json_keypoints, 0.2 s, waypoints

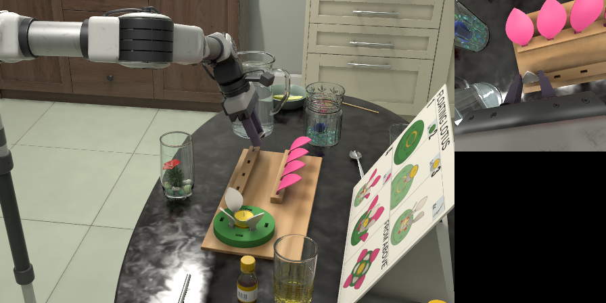R 635 462 59, 39 10 -91, 25 -97 0, 32. Camera 1177 -743 742, -40 78 -48, 89 46 0
{"arm": {"points": [587.5, 449.5, 168.5, 628.3, 486.8, 58.9, 641.4, 436.3, 59.0]}}

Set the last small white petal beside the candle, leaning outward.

{"arm": {"points": [587.4, 449.5, 174.5, 628.5, 486.0, 64.9, 641.2, 437.0, 65.0]}}
